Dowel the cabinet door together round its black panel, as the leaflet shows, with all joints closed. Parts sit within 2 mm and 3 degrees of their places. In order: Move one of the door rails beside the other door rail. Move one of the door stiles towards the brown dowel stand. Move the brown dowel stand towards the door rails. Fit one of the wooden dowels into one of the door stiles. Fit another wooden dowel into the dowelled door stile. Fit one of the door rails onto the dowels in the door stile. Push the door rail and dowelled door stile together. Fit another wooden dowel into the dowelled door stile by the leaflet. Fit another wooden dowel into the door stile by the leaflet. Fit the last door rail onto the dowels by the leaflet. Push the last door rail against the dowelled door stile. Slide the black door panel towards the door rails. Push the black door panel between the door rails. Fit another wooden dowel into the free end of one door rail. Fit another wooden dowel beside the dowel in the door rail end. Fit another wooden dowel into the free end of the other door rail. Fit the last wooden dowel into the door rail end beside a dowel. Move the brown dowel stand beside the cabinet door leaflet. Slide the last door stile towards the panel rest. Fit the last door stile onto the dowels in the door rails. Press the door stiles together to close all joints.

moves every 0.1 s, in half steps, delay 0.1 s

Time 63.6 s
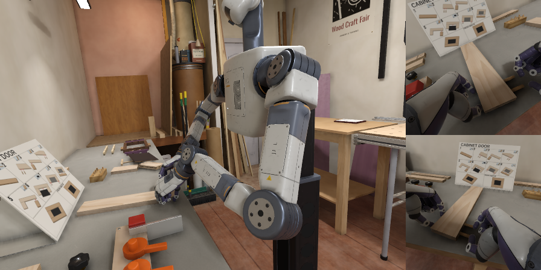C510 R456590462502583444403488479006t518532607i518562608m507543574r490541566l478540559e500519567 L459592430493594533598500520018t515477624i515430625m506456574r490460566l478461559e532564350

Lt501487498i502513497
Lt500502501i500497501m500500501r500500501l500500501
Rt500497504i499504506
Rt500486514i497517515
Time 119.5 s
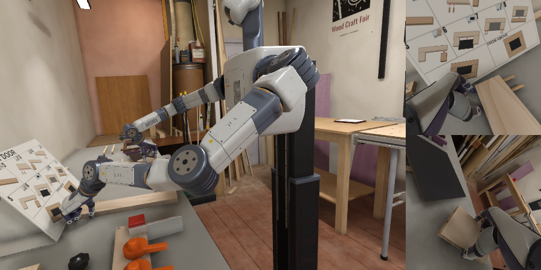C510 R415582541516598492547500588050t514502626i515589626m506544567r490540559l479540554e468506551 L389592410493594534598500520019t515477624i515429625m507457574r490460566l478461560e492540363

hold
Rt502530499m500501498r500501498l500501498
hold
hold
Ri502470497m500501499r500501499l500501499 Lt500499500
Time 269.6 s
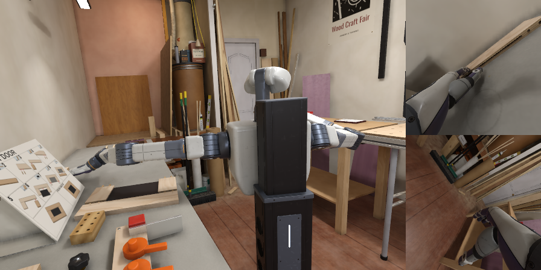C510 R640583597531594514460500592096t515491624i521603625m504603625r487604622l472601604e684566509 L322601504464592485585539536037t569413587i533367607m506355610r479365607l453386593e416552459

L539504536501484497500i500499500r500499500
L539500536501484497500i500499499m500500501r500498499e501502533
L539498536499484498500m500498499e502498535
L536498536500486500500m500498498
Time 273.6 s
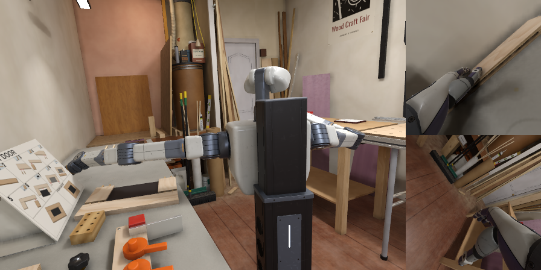C510 R640583597531594514460500592096t515491624i521603625m504603625r487604622l472601604e684566509 L302601492463593494591538516035t568411585i533366606m506356612r479365607l453386593e416553463

hold
Lt501502502
Lt501503503
hold
Lt501502502i500501501m500507505r502516510l503513508
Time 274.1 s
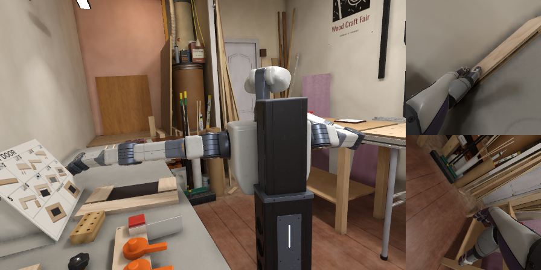C510 R640583597531594514460500592096t515491624i521603625m504603625r487604622l472601604e684566509 L302601492462592494591538516034t568410585i533365605m506356612r479365607l453386593e417553463

hold
Lm500509506r500499499l500502501
L502508503m500506504r499501501l499499500
Lt499501501i500501501m500501501r500502502l500501501
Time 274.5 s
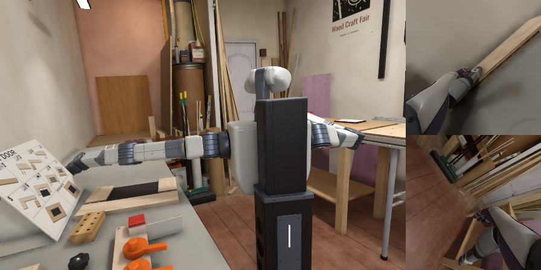C510 R640583597531594514460500592096t515491624i521603625m504603625r487604622l472601604e684566509 L302601492462592493591539516031t569411585i533366606m505364617r479369610l454391597e416553463

Lt499501501i500502502r501506504l501504502
Lt497500501i499503503m500503502r501507504l501505503
L501508502t495497500m500504503l501504502
Lt494497499
Lt495497499
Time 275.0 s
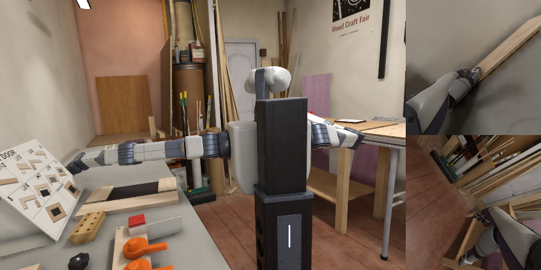C510 R640583597531594514460500592096t515491624i521603625m504603625r487604622l472601604e684566509 L302601492462592493591539515027t562408584i532367607m505364618r480371611l455393598e416553463

Lt496498499
hold
Lt498499499
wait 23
Li499502501r500505504
hold
hold
Lm501502501
hold
hold
Lm500502502
hold
hold
hold
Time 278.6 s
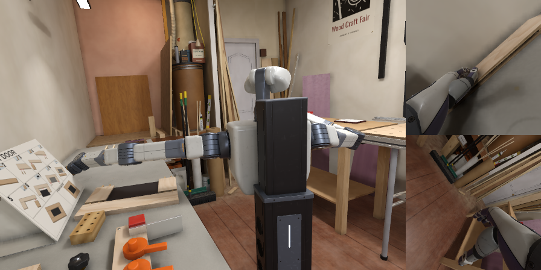C510 R640583597531594514460500592096t515491624i521603625m504603625r487604622l472601604e684566509 L302601492462592492591539515026t559406583i532367607m505364617r480371612l455393598e416553463

hold
Li500502502
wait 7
Lm499503501
hold
Ll501503502
Lm500502501
hold
hold
L507508507502498496500
L514508510502496496500i499503502m500503502r500507504
L519508511503494498500l501504503
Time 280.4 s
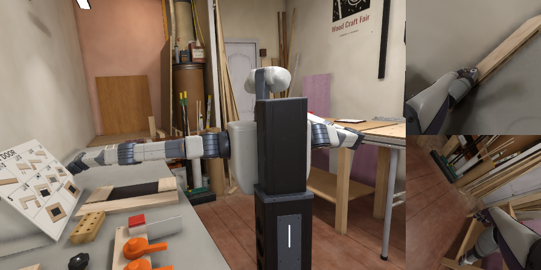C510 R640583597531594514460500592096t515491624i521603625m504603625r487604622l472601604e684566509 L303601492462592492591539516026t559406583i532367607m505364617r480371612l455393598e416553462

L521508513503494498500
L519510514502494496500i499504503m501506504l501505503
L519510514502494496500
L520510515502494496500
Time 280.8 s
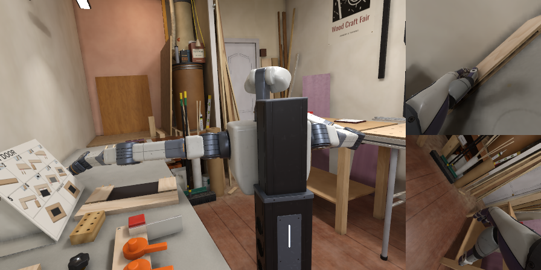C510 R640583597531594514460500592096t515491624i521603625m504603625r487604622l472601604e684566509 L307601494462592490590539520024t559406583i532369608m505366619r480373613l456395599e416552459

L521510517502494496500m500505503
L524510518502492496500
L525510519503492498500
L525510519505492497500
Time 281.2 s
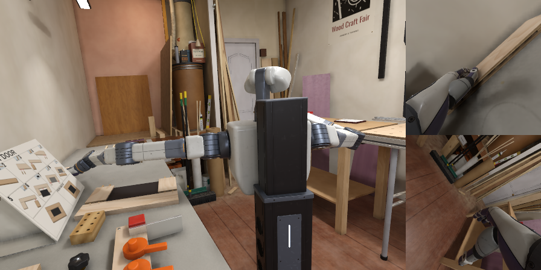C510 R640583597531594514460500592096t515491624i521603625m504603625r487604622l472601604e684566509 L311601496462592488589540524024t559406583i532369608m505366619r480373613l456395599e416551457

L521510517504494495500r501505503
L513510513502496496500
hold
Li500502502
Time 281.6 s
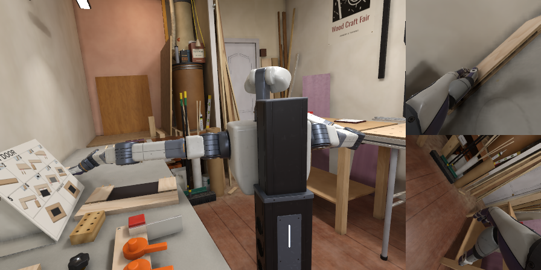C510 R640583597531594514460499592096t515491624i521603625m504603625r487604622l472601604e684566509 L314600497463592487588539527024t559406583i532369608m505366619r480373613l456395599e416551457

hold
hold
hold
hold
hold
Lr500505503
Lm501505503
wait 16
Ll500504502
hold
hold
hold
Ll501503502
hold
hold
hold
hold
hold
Li501502501
hold
Li500502501m500504503l500504502
hold
hold
hold
Lr501505503l501503502
hold
hold
hold
hold
hold
hold
Ll500504502
hold
Lm501505503r500505503
hold
hold
Ll501503502
hold
Lm501505502
hold
hold
hold
hold
Ll500504502
hold
Lr501505503
Lm500504503
hold
hold
hold
Ll501503502
hold
Lr500505503
hold
hold
hold
hold
L504510507
L517510510503498498500
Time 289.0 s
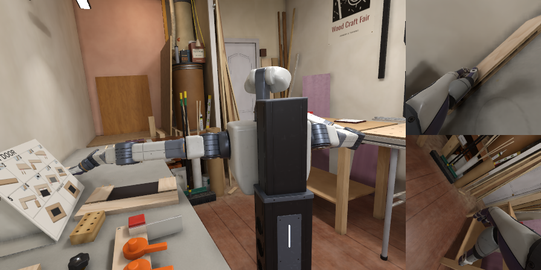C510 R640583597531594514460499592096t515491624i521603625m504603625r487604622l472601604e684566509 L314600497463592487588539527024t559406583i532369608m505366619r480373613l456395600e416551457

L530510516503496498500
L537510519504494495500l500504502
L539510519504494495500
L545510520503492498500m501505503
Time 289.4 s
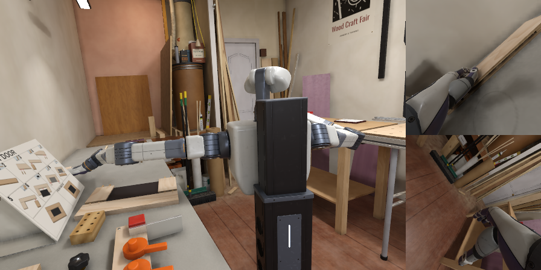C510 R640583597531594514460499592096t515491624i521603625m504603625r487604622l472601604e684566509 L320600500464592486587539530024t559406583i532369608m505366619r480373613l456395600e416550454

L551510521503492498500
L556510525502490496500
L557510527504490495500
L555510528505490497500
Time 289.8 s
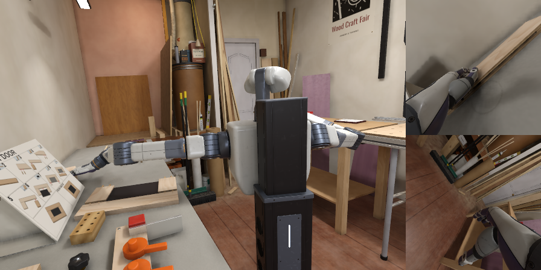C510 R640583597531594514460500592096t515491624i521603625m504603625r487604622l472601604e684566509 L329600503464592484585539535024t559406583i532369608m505366619r480373613l456395600e416549453

L555510528503492498500
L555510531502492496500i499501501
L555510531502490496500
L556510532505490497500
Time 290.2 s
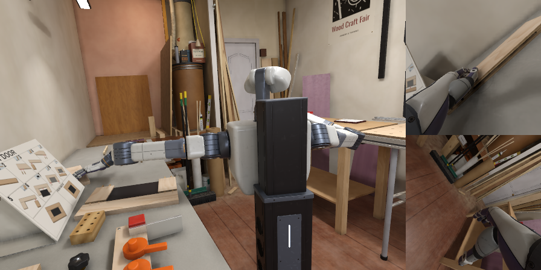C510 R640583597531594514460500592096t515491624i521603625m504603625r487604622l472601604e684566509 L341600508465592481582539541024t559406583i532369608m505366619r480373613l456395600e416550454

L556510532503490498500r501505503
L554510534502490496500
L552510535502490496500i500501501m500504502
L551510536505492497500r500505503
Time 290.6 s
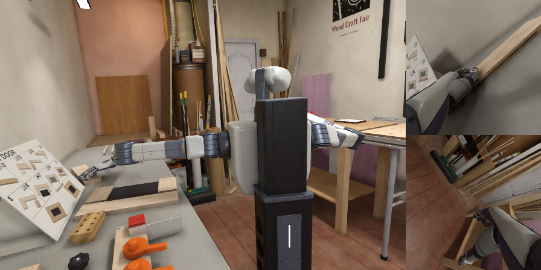C510 R640583597531594514460500592096t515491624i521603625m504603625r487604622l472601604e684566509 L350600513466592479580540546024t559406583i531369608m505366619r480373613l456395600e416551458

L552510535505492497500
L553510536503490498500
L552510537503490498500
L547510538503492498500
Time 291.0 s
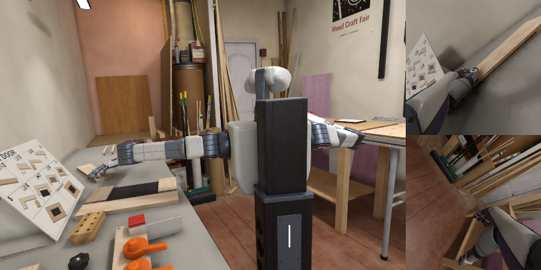C510 R640583597531594514460500592096t515491624i521603625m504603625r487604622l472601604e684566509 L362600519468592477576540552024t559406583i532369608m505366619r480373613l456395600e417553464

L542510534505492497500
L537510530503494498500
L535510530503494498500
L531510528503494498500
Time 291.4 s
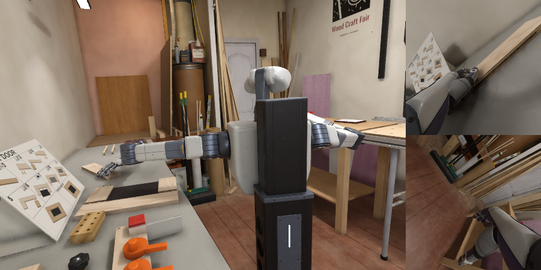C510 R640583597531594514460499592096t515491624i521603625m504603625r487604622l472601604e684566509 L369600525469592476574539555024t559406583i531369608m505366619r480373613l455395599e417554470

L526510524
L514510514e501496512
hold
hold
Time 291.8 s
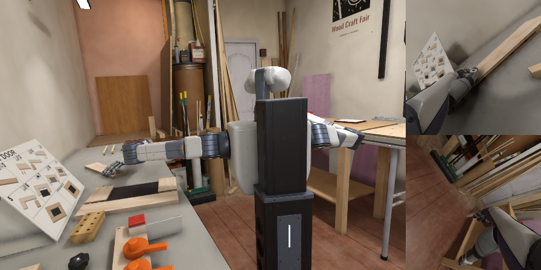C510 R640583597531594514460499592096t515491624i521603625m504603625r487604622l472601604e684565509 L372600527470592475573539556024t559406583i531369608m505366619r480373613l456395599e418554473

L503510505m501505503
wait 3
L502510506i501502501
hold
hold
L499496503
L497480499t502501501i500500501m500501501r500502501l499501500
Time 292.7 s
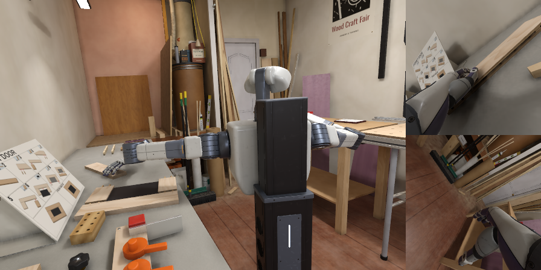C510 R640583597531594514460499592096t515491624i521603625m504603625r487604622l472601604e684566509 L372600527470592475573539556024t559406583i532369608m505366619r480373613l456395600e418554473

Re500502500 L497468499t505503502i500498499m500494496r499495497l498494496e498476494
Re500502500 L501460502t508505503i500496497m500488492r499489493l498489492e499462498
Re500502500 L502454503m500490493r499491493e499456503
L507456503t504503501e503460501
